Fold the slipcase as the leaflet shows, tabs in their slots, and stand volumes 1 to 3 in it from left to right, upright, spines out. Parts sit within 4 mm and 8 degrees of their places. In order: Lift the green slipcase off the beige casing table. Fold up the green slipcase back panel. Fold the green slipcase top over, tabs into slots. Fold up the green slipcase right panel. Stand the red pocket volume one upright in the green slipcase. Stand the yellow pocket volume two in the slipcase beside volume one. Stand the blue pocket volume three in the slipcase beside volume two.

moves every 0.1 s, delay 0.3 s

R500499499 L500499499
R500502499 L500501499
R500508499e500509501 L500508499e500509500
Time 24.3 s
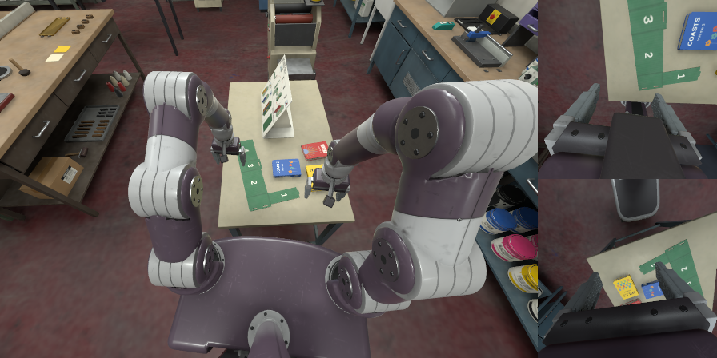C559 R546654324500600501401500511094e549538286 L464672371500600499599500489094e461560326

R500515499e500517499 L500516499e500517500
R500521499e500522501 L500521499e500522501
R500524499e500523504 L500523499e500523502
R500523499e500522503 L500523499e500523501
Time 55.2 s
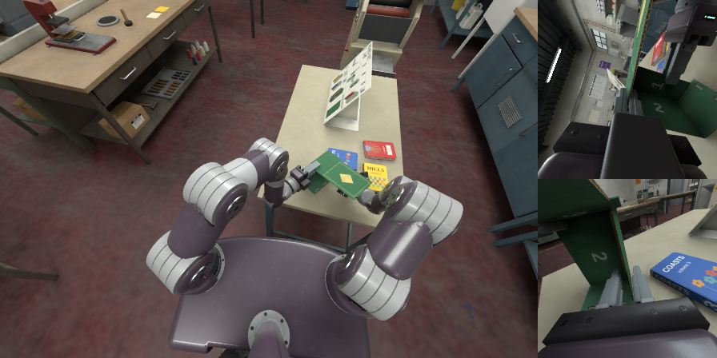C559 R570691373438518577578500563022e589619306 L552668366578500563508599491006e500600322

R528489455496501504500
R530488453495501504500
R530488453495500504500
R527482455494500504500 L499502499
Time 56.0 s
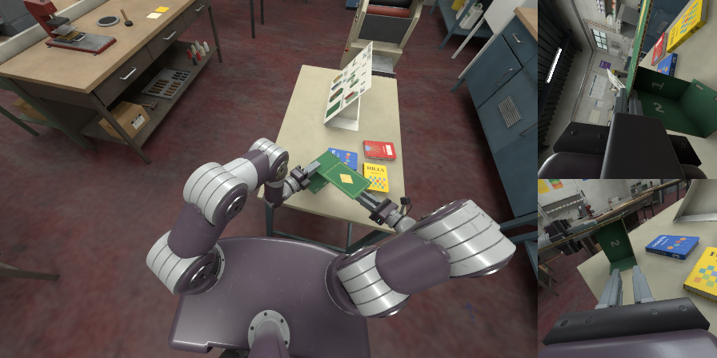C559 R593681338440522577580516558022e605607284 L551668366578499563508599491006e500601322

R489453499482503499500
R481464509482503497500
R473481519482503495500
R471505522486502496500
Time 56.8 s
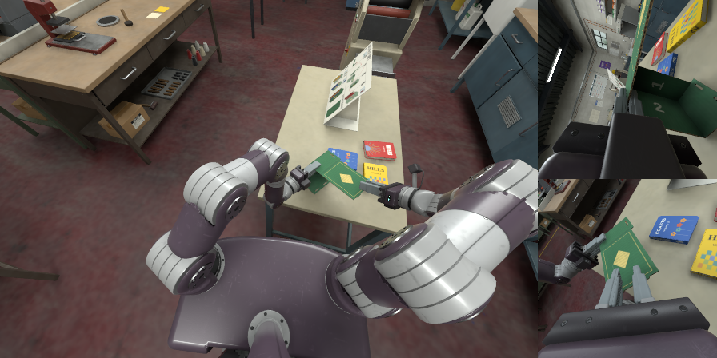C559 R585658339450559563586533538022e585565280 L552668366578499563508599491006e501601322

R483549518508501506500
R478542524508501505500
R475533528507501505500 L499502499
R477522527506501504500 L499501499
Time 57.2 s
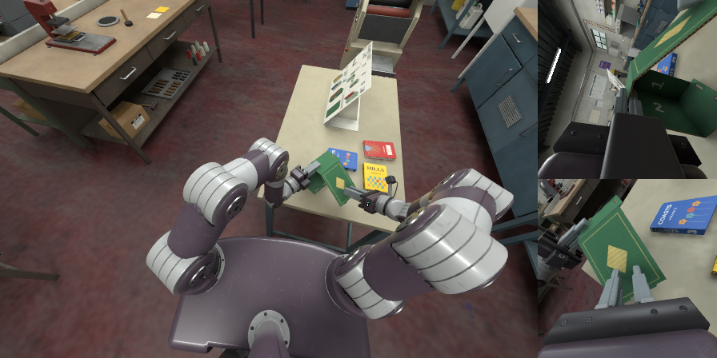C559 R579678344446552566584536540022e591584289 L551668366578500563507599491006e500600322

R481513522505501503500
R487507514504501502500
hold
hold
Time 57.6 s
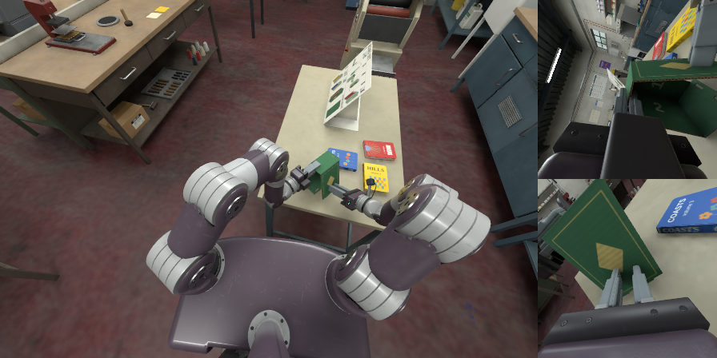C559 R569694356442539571581539544022e590604298 L552668366578500563508599491006e500601322

R499499500
hold
R498499501
R497500503501500501500
R496500504502500502500
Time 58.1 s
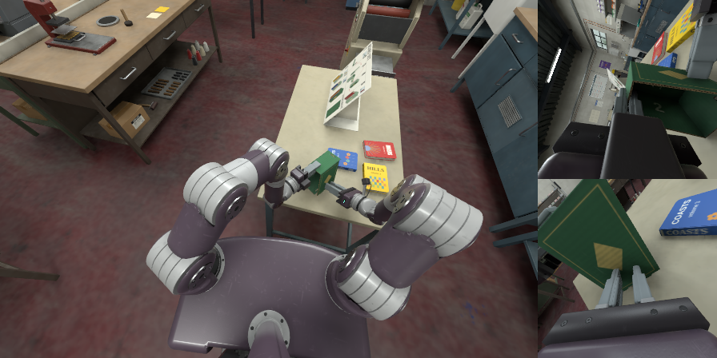C559 R567695359442537573580539545022e588608301 L552668366578500563508599491006e500601322

R496500504
R496500504 L499502499
R496500504
R496500504 L499501499
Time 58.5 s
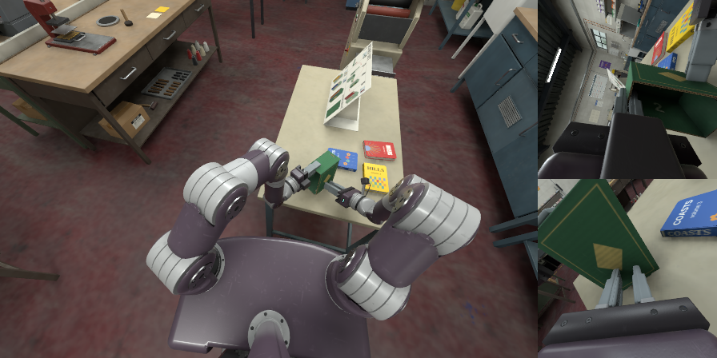C559 R566695360441535573580540545022e588610301 L552668366578500563508599491006e500601322

R496500504
R495499504
R500499498
hold
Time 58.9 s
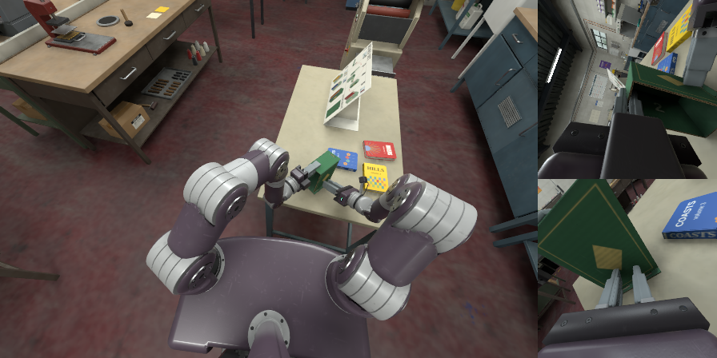C559 R565696362441534573580540546022e587610303 L552668366578499563508599491006e500601322

R499499499
hold
hold
hold
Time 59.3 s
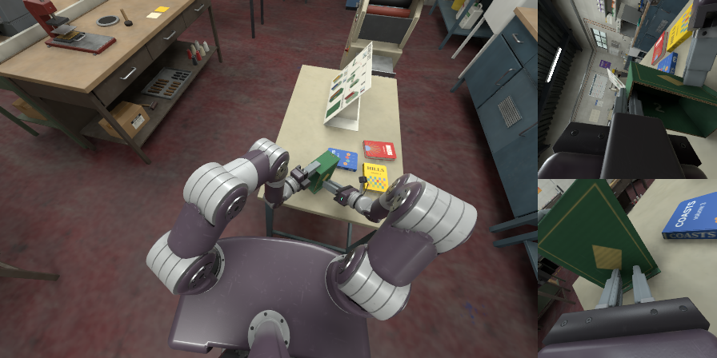C559 R565696362441534573580540546022e587610302 L552668366577500563508599491006e500601322

hold
hold
R498499500
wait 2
L499502498500501500500
L499502498502501502500
L499503498503500503500
R499499500 L500503499504500504500
L500503499505500505500
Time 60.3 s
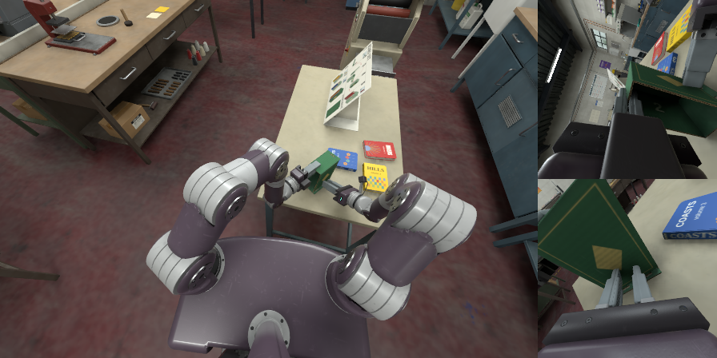C559 R564696362441534573580540545022e586610303 L551668366578499563508599492006e500601322

L499503498505501504500
L499503498504501503500
hold
L499503499502500502500
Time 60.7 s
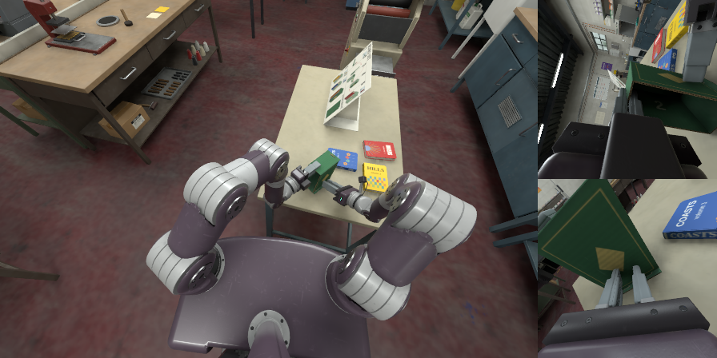C559 R564696362441535573580540545022e587610303 L552669366577500563502600498006e500601322

hold
L499503498501500502500
hold
L498503499
R500498499 L498503499501500501525
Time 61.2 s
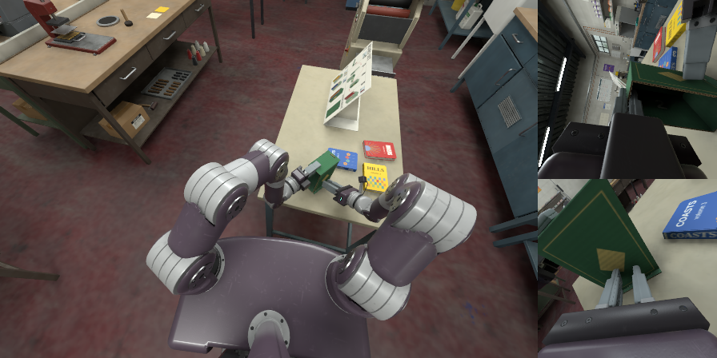C559 R564696362441535573580540546022e587610303 L552669366578499563500600502006e500601322

R505493493
R511486485500501500500
R519476480499503502500
R525469482496507504500
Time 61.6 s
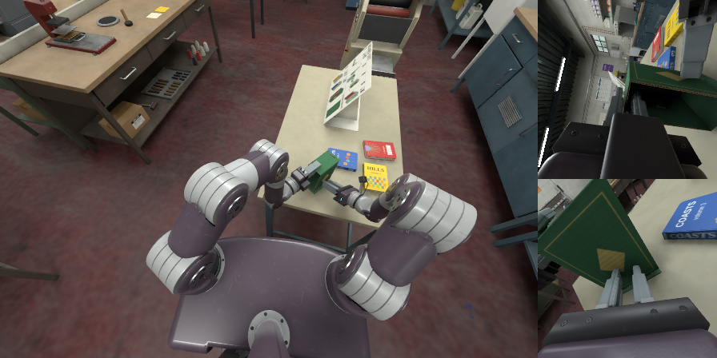C559 R565695361441534573580540546022e587610302 L552670366578500563499600501031e500602322

R525467501491516509500
R522467522487524514500 L497499498
R518467528486527517500 L490499493
R515467525486528519500 L481499486499500500500
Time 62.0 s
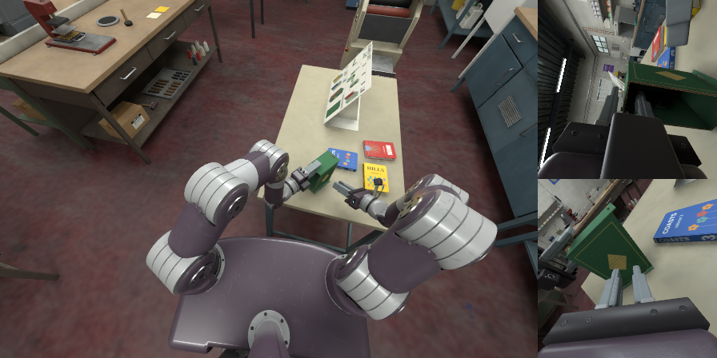C559 R574685355447535577582545536022e591600296 L551670366578499563499600502031e500602322

R513467518488528520500 L472499479496500497500
R511467511490528520500 L468498477492501494500
R508468506492528521500 L470496482485501488500
R506470502493528522500 L473496488478501483500
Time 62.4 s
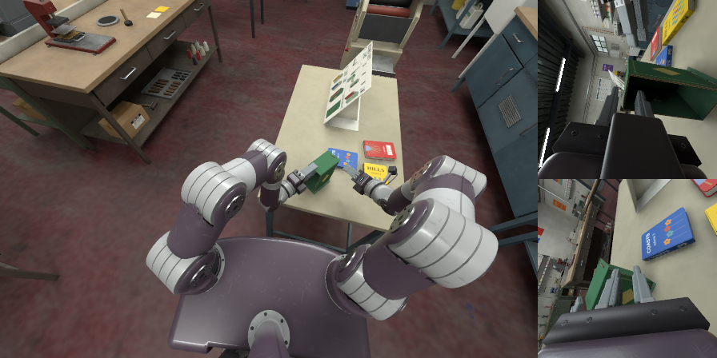C559 R583670366470541586571570491022e585584296 L546670361578500563499600501031e498601322

R504472497494528522500 L475496491476501481500
R501473491495528522500 L476495492475501481500
R499475486496527523500 L476495492475502481500
R497477482497527523500 L476496492475502481500
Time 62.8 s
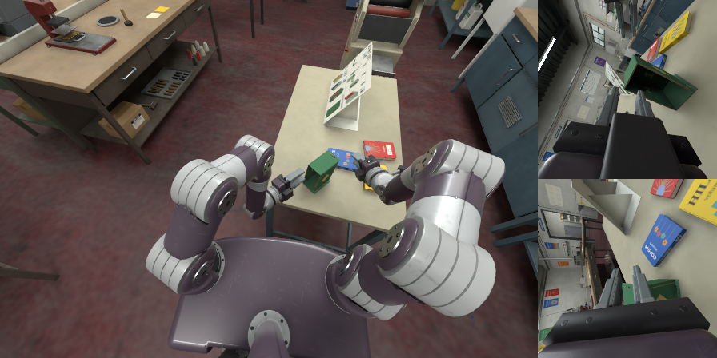C559 R587657369493546588533585458022e576569293 L534669354579502562518595475031e492600324

R495480478498527523500 L476495492475501481500
R494483474498527524500 L476495492475501481500
R493485470499526524500 L477495491475502481500
R491488469499525523500 L477495491475502481500
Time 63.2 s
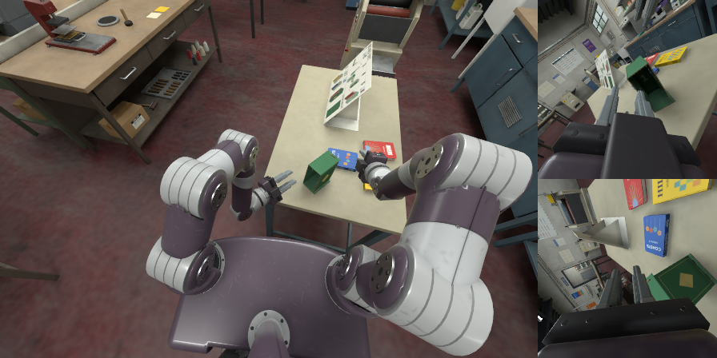C559 R586646362512552585482585450022e566557285 L523667351580503560541570442031e482598328

R488497475492522522500 L477496492475501481500
R484507484484515520500 L476496492475501481500
R481515494475507517500 L476497493476502481500
R478519502469501515500 L475500496476501483500
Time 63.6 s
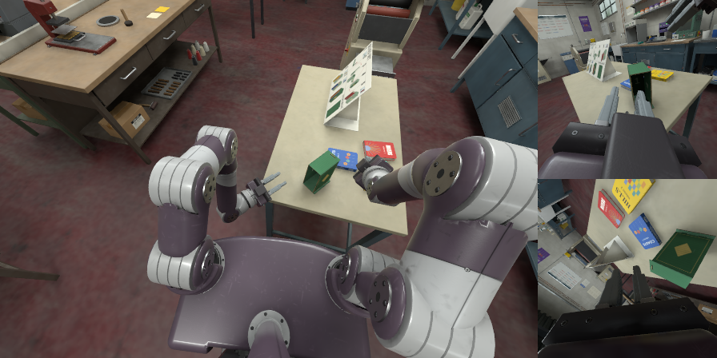C559 R583641349524561576436568465022e558546275 L513665348582502557554529421031e469598332

R479520505467499512500 L468510505475499488500
R481518505468499509500 L461521513474497493500
R488516502470502508500 L453525514473495494500
R498514499474507507500 L447526510472495493500
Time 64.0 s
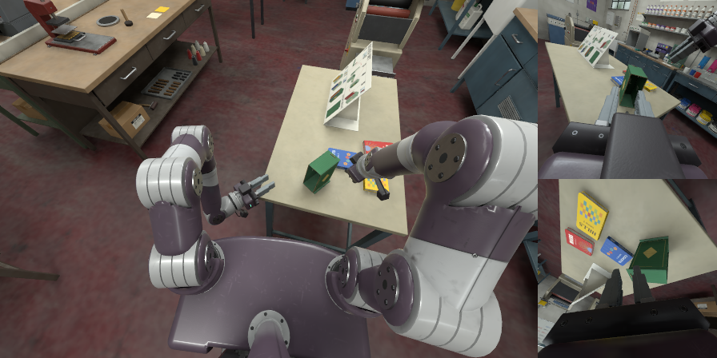C559 R574648347511589544418534453022e557542278 L502665346583502556556483419031e454598334

R520510495483518505500 L445522501472495491500
R543505491493529503500 L445517493473494488500
R556502488499534501500 L449511484474494485500
R560502488501536499500 L452505476475494483500
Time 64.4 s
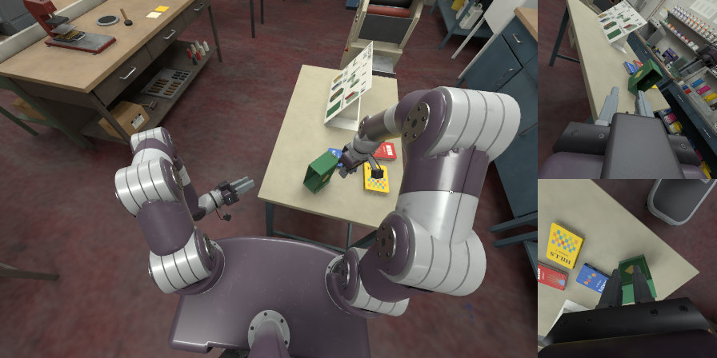C559 R571655347501600503412503453022e560547296 L481676350580516558556445438031e431599330

R561502489500537499500 L456499470477495480500
R561502489500537499500 L460494466479495478500
R558503489500535498500 L465489464483495477500
R554502490500532498500 L471485464486495477500
